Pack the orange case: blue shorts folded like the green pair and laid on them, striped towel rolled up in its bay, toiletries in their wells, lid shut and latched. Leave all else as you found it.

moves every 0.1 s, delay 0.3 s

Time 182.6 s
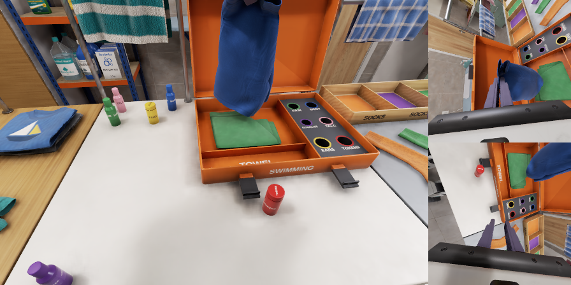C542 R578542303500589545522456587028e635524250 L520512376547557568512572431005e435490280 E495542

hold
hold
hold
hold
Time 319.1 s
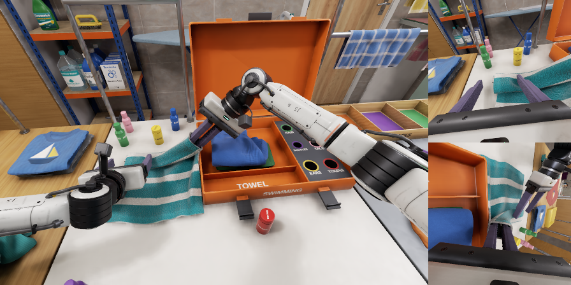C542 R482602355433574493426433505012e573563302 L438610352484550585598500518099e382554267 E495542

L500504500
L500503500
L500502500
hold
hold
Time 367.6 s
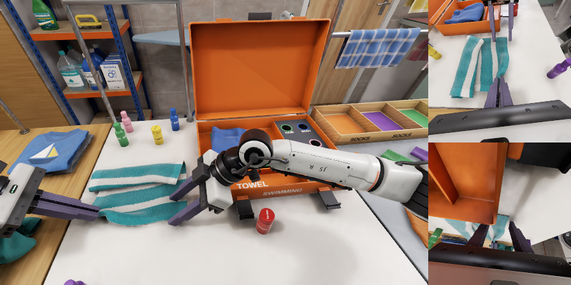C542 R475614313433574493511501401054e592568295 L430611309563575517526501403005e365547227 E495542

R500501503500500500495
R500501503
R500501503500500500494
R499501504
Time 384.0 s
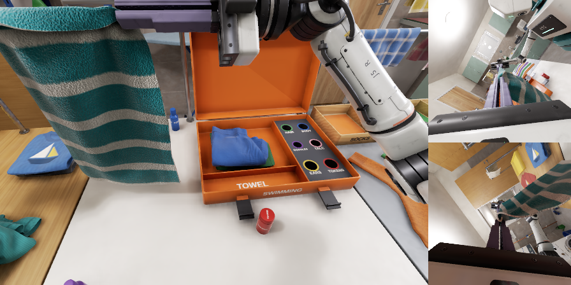C542 R470511325401499488507577437004e585560300 L427511320599499511508577436005e375557254 E495542

R501503497517500502500 L500502496517500502500
R502503496517500502500 L500502496517500502500
R501502496516500502500 L500503496517500502500
R501502497516500502500 L500503496517500502500
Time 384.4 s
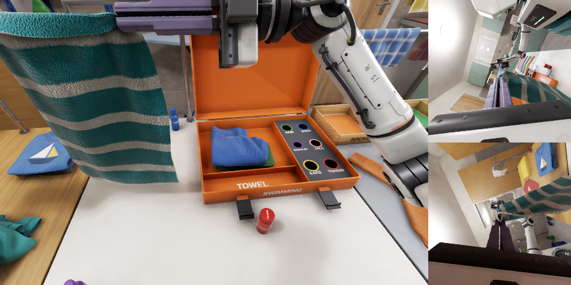C542 R471512323401500488505590457004e585562300 L427512318599499511506590456005e375559253 E495542

R501503496517500502500 L499503496517500502500
R501503496517500502500 L500503496517500502500
R501503496517500502500 L500502496517501502500
R501503496517500502500 L500503496516501502500e501503499
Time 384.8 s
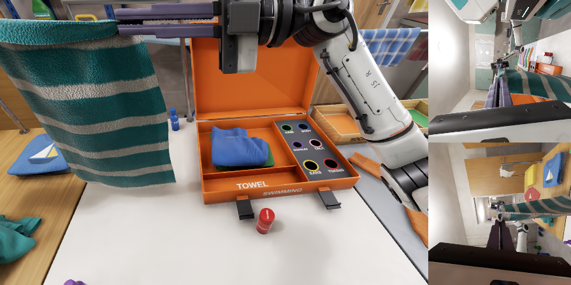C542 R471513322401500488502598481004e585564299 L427513317599499512503598481005e376562253 E495542

R501503496517500502500 L500503496517500502500e501505497
R500503496517500502500 L500502496518499502500
R500503497517500502500 L501503497517500502500
R501502497518500502500 L500503496517501502500
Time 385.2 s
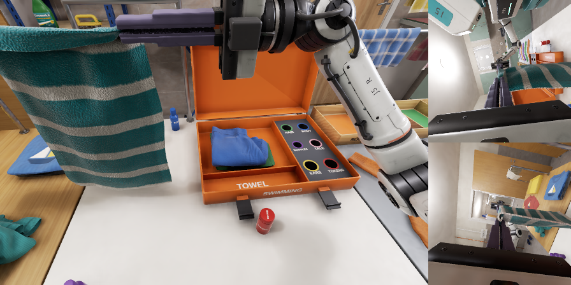C542 R471515320401500488499600507004e584566298 L427515315599500511500600507005e377564253 E495542

R501503496518500502500 L500503496518500502500
R501503496517500502500e496508497 L501503496518500502500
R501503496517500502500 L500503496517500502500
R500503496518500502500 L500503496517500502500
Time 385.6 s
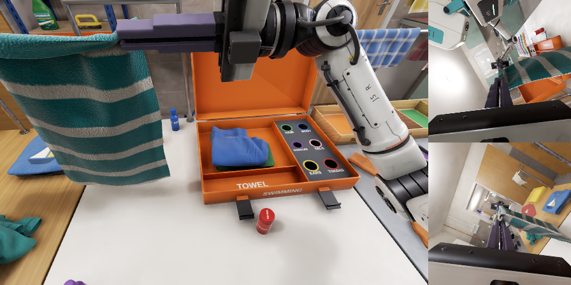C542 R472516319401500488496594534004e584569297 L427516313599500511497594533005e379567253 E495542

R500503496518500502500 L501503496518500502500
R501503496517499502500 L500503496518500502500
R501503496517499502500 L500503496517500502500
R501503497517500502500 L501503496517500502500
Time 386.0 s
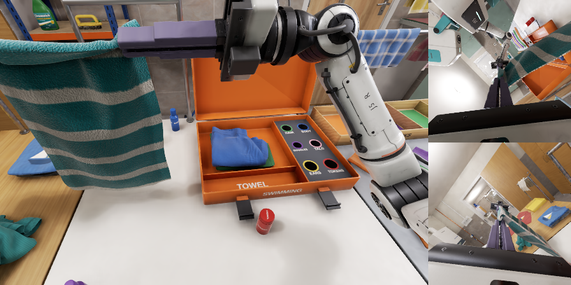C542 R472518317401500489494584555004e583572296 L427518312599500511494584554005e381571254 E495542

R501503497518500502500 L501503496517501502500
R501503496518500502500 L500503497517501502500
R500503496517500502500 L500503497518500502500
R500503496517500502500 L501503496518500502500
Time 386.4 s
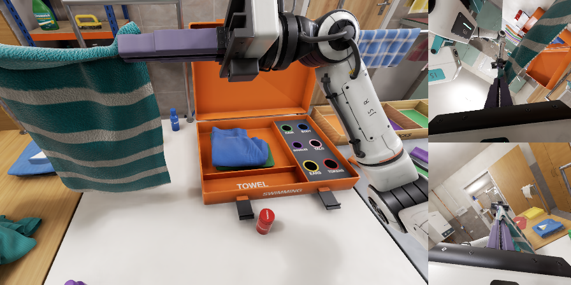C542 R472519315401500488491563577004e582574295 L428519310599499511492563577005e383574255 E495542

R501503496517500502500 L500503496518500502500
R501503497516500502500 L500503496516500502500
R500502498510500501500 L500502497510500501500
hold
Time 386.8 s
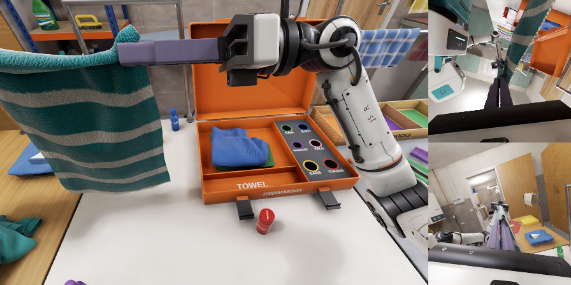C542 R472521314401500488490543590004e582576294 L428521308599500511491543590005e386576257 E495542

R500500500501500500500
hold
hold
hold
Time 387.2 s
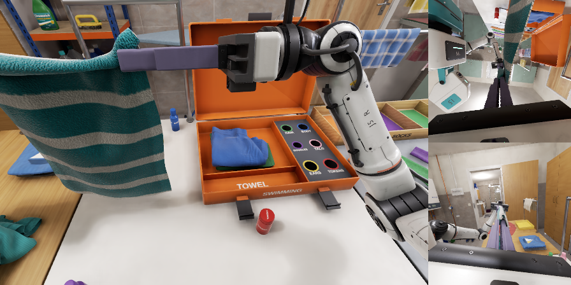C542 R472522313401501488489526596004e582577293 L428522307599500511490525596005e387578257 E495542

hold
hold
hold
hold
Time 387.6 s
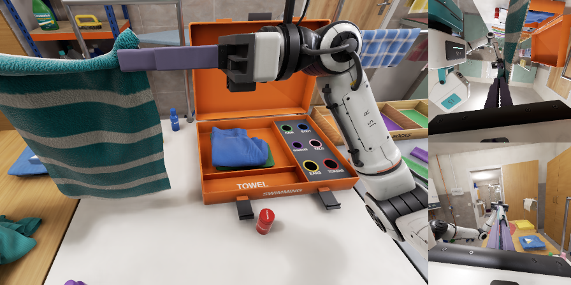C542 R472522313401501488489525596004e582577293 L428522307599500510490526596005e387578257 E495542

hold
hold
hold
hold
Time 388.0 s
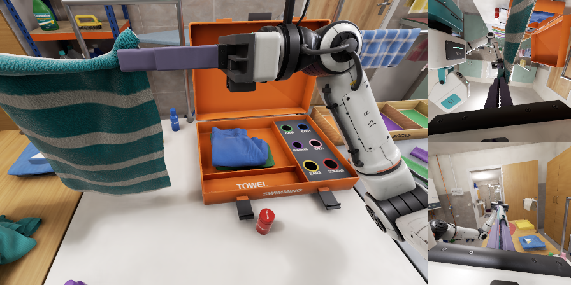C542 R472522313401501488489525596004e582577293 L428522307599500511490526596005e387578257 E495542

hold
hold
hold
R501502497508500501500 L501502497509500501500
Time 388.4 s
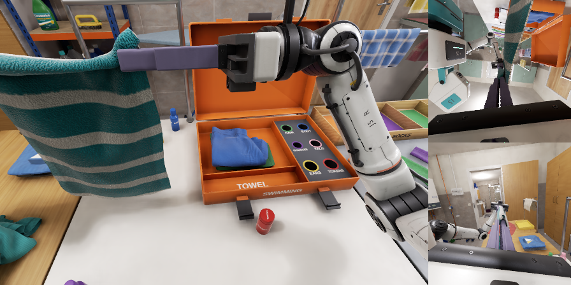C542 R472522313401501488489525596004e582577293 L428522307599500511490526596005e387578257 E495542

R502504494516500502500 L501504494517500502500e499505494
R502505493519500502500 L502505493519500502500e495504489
R502505493519500502500 L502505493519500502500
R502506493519500502500 L501506493518500502500e503507496
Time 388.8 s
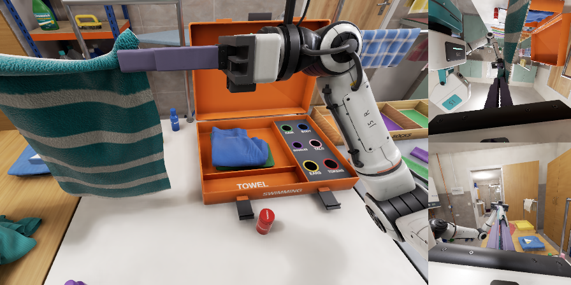C542 R472522312401501488489521597004e582578293 L428522307599500511490520597005e388578257 E495542

R502506493519500502500 L501506493518500503500e498505491
R502506494519500502500 L501505493519500503500e500505493
R502505494519500502500 L502505494519500502500e504507497
R502505494518500502500 L502506495519500502500e501506493
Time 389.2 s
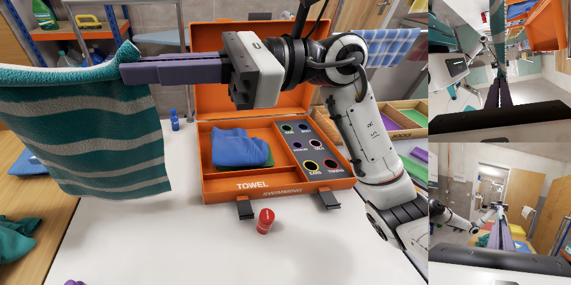C542 R473524309401501489489491599004e582581291 L429524304599500511489492599005e387581254 E495542

R502506494518499502500 L501506494519500502500e500505493
R502506494519499502500 L500505494519500502500e504506497
R501506494519500502500 L501506494519500502500e503506496
R501506494519500502500 L502506494518500502500e499505492
